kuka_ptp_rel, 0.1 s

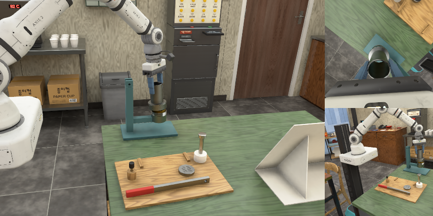R joints -29 46 85 -9 47 -100, 621 278 998, 8 -8 -99, -71 -71 0, 55. Torso joints 613. Base. Camera 355 -923 1465, 22 88 -41, 97 -23 3

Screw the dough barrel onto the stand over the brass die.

PTP_REL {A1 0.08, A2 0.21, A3 0.01, A4 -0.04, A5 -0.22, A6 -0.03}
GRIP(45.3)
